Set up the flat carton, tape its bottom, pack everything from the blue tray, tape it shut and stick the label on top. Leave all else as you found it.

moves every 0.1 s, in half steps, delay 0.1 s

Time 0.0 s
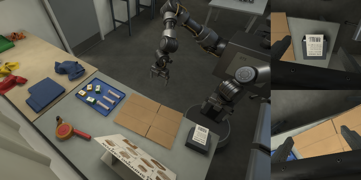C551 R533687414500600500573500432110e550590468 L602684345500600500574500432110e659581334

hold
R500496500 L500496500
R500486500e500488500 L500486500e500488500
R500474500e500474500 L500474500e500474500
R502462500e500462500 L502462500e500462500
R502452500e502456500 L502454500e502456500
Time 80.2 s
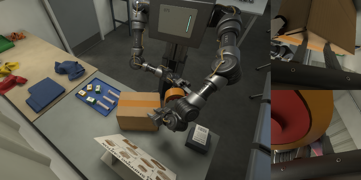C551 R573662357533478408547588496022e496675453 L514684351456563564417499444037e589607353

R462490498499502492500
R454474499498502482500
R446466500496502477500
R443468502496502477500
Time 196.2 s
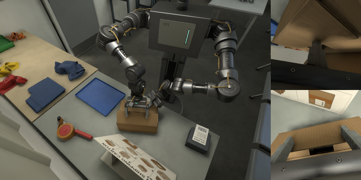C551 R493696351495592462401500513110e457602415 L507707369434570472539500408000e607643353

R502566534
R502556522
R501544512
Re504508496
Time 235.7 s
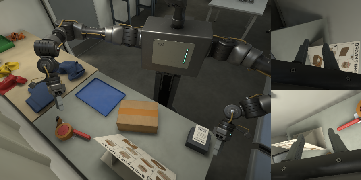C551 R400649339509576435431551551055e394601446 L586686290461558428436427476028e677620335

R607498477478468556500e502484478 L493538507515478528500
R599508480480470556500e504480460 L493538507515478528500
R599536480484472559500 L493538507515478528500
R597560480486476555500 L495534506515480528500
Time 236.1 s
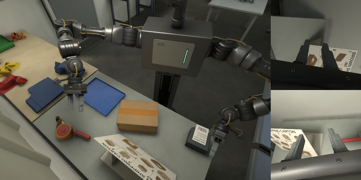C551 R422648335496565424406524526055e395599442 L585694292460558429457420459028e676628335

R562546487490484535500 L496522502510488517500
R525518495
hold
L499496506
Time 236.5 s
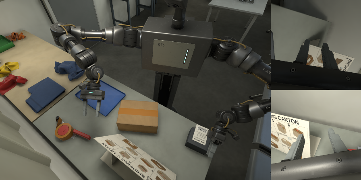C551 R436656333489558419401500513055e396599429 L584699292459558429472418450028e675632335

hold
hold
hold
hold
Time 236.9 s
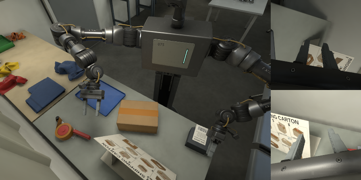C551 R436656333489557419401500513055e396599429 L584699293459558429471418450028e675632335

R498500500 L498498500
hold
R500502498 L498500500
hold
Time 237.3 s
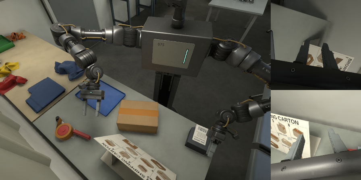C551 R435656333489557419401500513055e396599429 L584699293459557429471418450028e675632335

hold
hold
B497500500
B488500500
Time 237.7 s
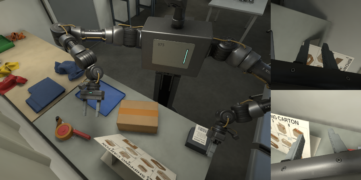C551 R436656332489558419401500513055e396599429 L584699293459558429471418450028e675632336

R500498502 B475500500
B462500499
B451500497
B442500497
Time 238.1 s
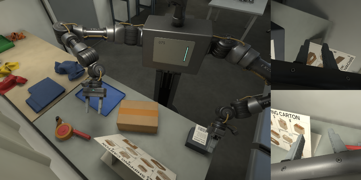C551 R438657340490558419401500513055e399599437 L587700301460558429472419450028e678632345

B437500498
B436500499
B437500499
B439500500
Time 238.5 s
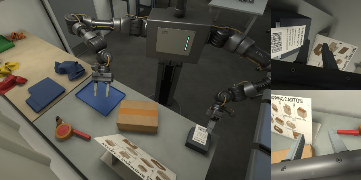C551 R446656366490557419401500513055e406599462 L594699326459557429471418450028e686632369

B446500500
B455500500
B468500500
B481500500
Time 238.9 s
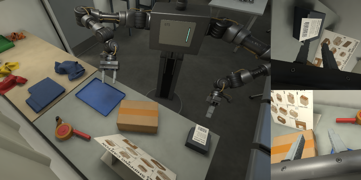C551 R453656389489557419401500513055e413599484 L601698349459557429472418450028e693632391

hold
hold
hold
hold
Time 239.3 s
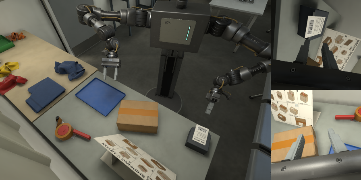C551 R454656393489558419401500513055e414599489 L602699352459558429471418450028e694632395

hold
hold
hold
hold
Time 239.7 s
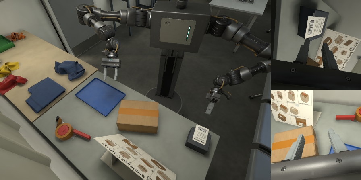C551 R454656393489557419401500513055e414599489 L603699353459557429471418450028e694632395

hold
hold
L494518495489500507500
L491536487478500514500e493598525
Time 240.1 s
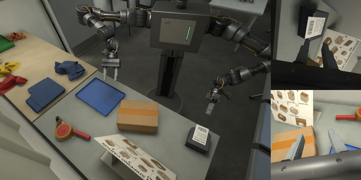C551 R454656392490558419401500513055e414599488 L603699352459558429471418450028e694632395

L498550482470500517500
L500548478468498519500
L498548480466498518500
L494544479466498518500
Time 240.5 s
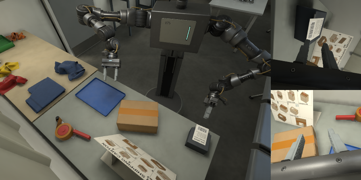C551 R454656392490558419401500513055e414599488 L601708349454540421481408465028e691652399

L490538479474498513500
L487526474487500509500
L483518470496500504500
L483512470
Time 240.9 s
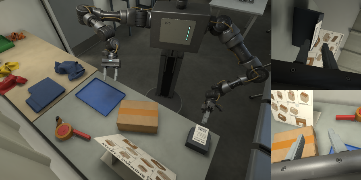C551 R454656392490558419401500513055e414599488 L599715344451521415490402481028e683665401

L483508472
L485506474
L490502483
L497500494
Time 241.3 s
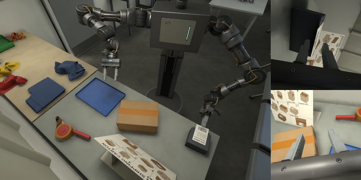C551 R454656392490558419401500513055e414599488 L596717338452521415490402482028e679666399

hold
L500500500500500500472
L500500500
hold
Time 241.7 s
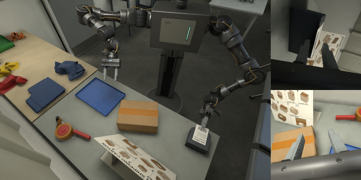C551 R454656392490558419401500513055e414599488 L596717337452521415490402482028e679666399

hold
hold
hold
hold
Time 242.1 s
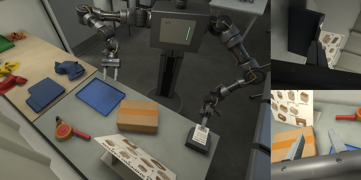C551 R454656392490558419401500513055e414599488 L595717337451520415490402482000e679666399

hold
R505508488502492500500 L500488500507500495500
R512516479504486500500 L500470500513500491500e518456482
R513520475504482502500 L498454498515500492500
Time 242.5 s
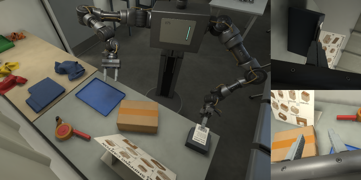C551 R455658391492558419400500510055e414600488 L595715337452523415488403480000e679665398

R514518477504480502500 L500452500517500492500
R514518477504480500500 L500444500517500490500
R515518475504482500500 L500438502517500490500
R513520475504482500500 L498434502517500490500
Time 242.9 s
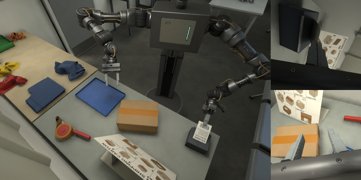C551 R458662386502561421400499496055e414602486 L595705337454536419482407469000e685653395

R513522475504482502500 L496434504519502490500
R513520475504482502500 L487428507515508490500e514410481
R514520477504482500497 L470424513511516491500e502414478
R514520477506480501497 L435432527507528495500e479432470
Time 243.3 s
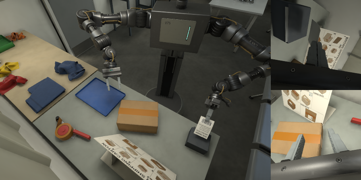C551 R461666380511563423401498483055e415604482 L593690338454548425475412460000e689637392

R513520477506480501500 L403446540504536496500
R513520475504482502500 L395468543502538496500
R513520475504482502500 L399482541502540498500
R513520477504482500500 L403494544502540498500
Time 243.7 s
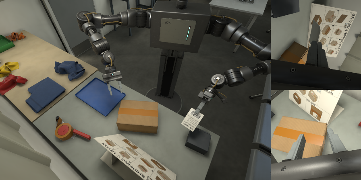C551 R464670376521566428405497470052e416605476 L575681345439551439463414465000e682627385

R514518477504482500500 L399496545502540498500e433492465
R514520479506482503500 L392498549500540498500e421492463
R513520477506482503500 L388500548500538498500e415494465
R511520477504482500500 L386500550502538498500e411498468
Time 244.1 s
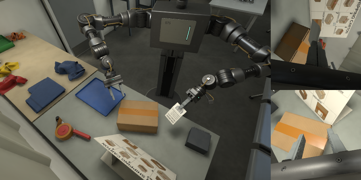C551 R467674371529569434409498458052e418606470 L553680354425552459454415476000e669626378

R513520477504482500500 L388500550502538498500e410498472
R514520477504480500500 L388498552500540500500e402494477
R513520477504480502500 L390500551500540500500
R512520479506482503500 L392500549500538498500
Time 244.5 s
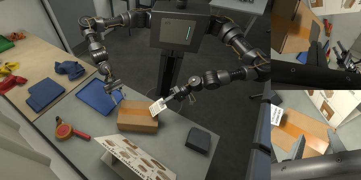C551 R470679366538571441416499445052e421607463 L529680364417553481448415489000e650625371

R512520479506482503500 L392500551502538498500
R513520477504482500500 L394498551502538498500
R510518479504484500500 L402500548500536498500e395490505
R507510487502490500500e517498474 L436498531500524500500e427494506
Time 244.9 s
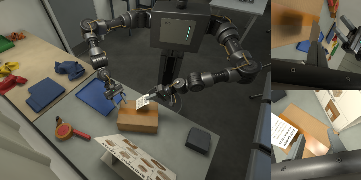C551 R472683361544574449424500435052e425608455 L507681374416554505446416503000e628625369

L477498512
hold
hold
L502500500
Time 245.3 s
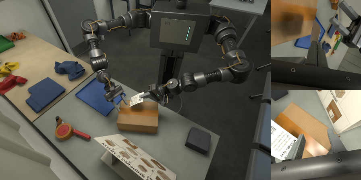C551 R473684360545574450426500433052e427607452 L501680376417554511446416507000e619624370

hold
hold
R498502502 L498500500
L498500502
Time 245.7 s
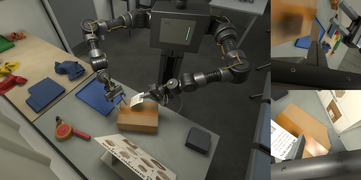C551 R472684360545574450426500433052e427607452 L501681376417554511446416507000e619624370

hold
L500500500
R500500502
hold
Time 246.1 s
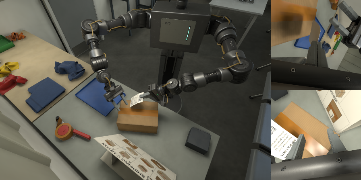C551 R472684361545574450426500433052e427607452 L501681376417554511446416507000e619625370

R502512500 L504510502
R502536500 L510532503
R504558500 L514548503
R504564498 L514552500
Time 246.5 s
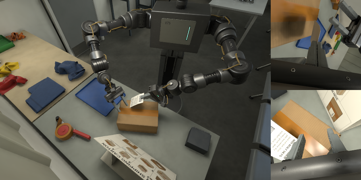C551 R473689361545574450426500433052e427609452 L502685377417554511446416507000e619626370

R502564498 L514546498
R502562500 L516542498
R502554502 L518536498
R502538500 L516534498
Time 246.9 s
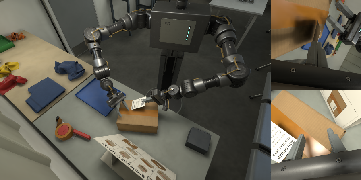C551 R473702361545574450426500433052e428618449 L505694377417554511446416507000e621633371

R500528500 L512530497
R502524500 L510528499e504510502
R502518500 L510526499
L508526499
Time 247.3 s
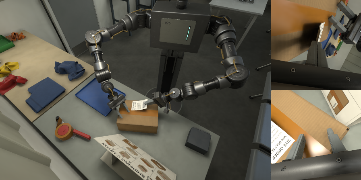C551 R473707361545574450426500433051e429622448 L507700377417554511446416507000e623637372

L506524497500500500511
L503512494
hold
hold
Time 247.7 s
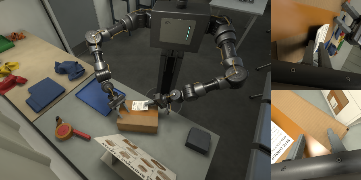C551 R473707361545573449426499433051e429622448 L509704377417554511446416507011e624640372

hold
hold
R502518502 L513500495
R502520500 L525500495
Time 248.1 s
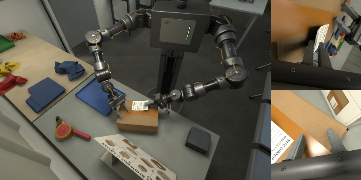C551 R473707361545573449426499433051e429622448 L509704376417554511446416507011e624639372

L531498493
L527494493500500498503
L507482495500500496500
L482470500499500494497
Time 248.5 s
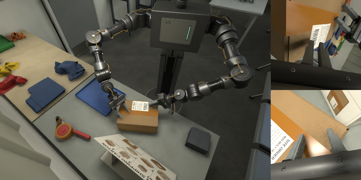C551 R473707361546573449426499433051e429622448 L515702376417555510446416507014e629638372

L451478505499500492500
L429496506499500490492
L419508507499500490500
L417508507499500490495e408486516
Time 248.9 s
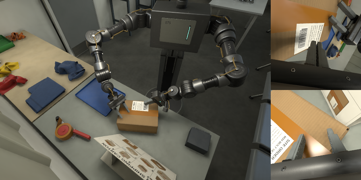C551 R473707361546573449426499433051e429622448 L504699377420560510441420508002e620634371

L421510508499500492500
L429514508499500492500
L445526504
L462534502
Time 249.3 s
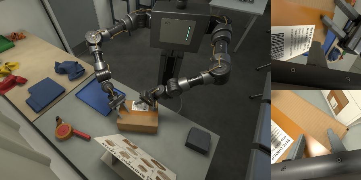C551 R473707361546573449426499433051e429623448 L489701379424564510436423509000e602633375

L482534500
R502520500 L492526497
L496516496
hold
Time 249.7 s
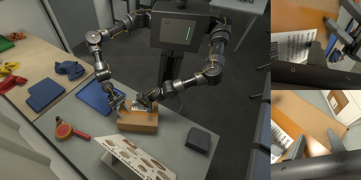C551 R473707361546573449426499433051e429623448 L485706379424564510436423509000e595637378

hold
L515508494
L529510491
L543510489
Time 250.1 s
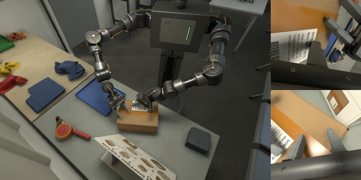C551 R473707361546573449426499433051e429623448 L486706379423564510437423509000e596637378

L550510487
L550510487
L548510487
L548510487e542490486
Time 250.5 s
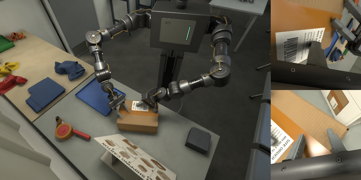C551 R473707361546573449426499433051e429623449 L494706378423563510437423509000e604637375

L548510487
L549510489
L549510489
L549510489
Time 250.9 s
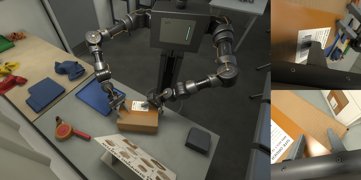C551 R473707361546573449426499433051e429623448 L503706377423563510438422508000e612636373

L545510489
L531510491
L517510494
hold
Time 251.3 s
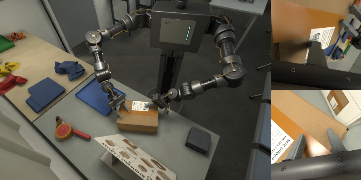C551 R473707361546573449426499433051e429623448 L509706376423563510437422509000e619636372

hold
R502484500 L509474495
R500446502504500502509 L513438493500500496522
R493412507 L521412494e530428487
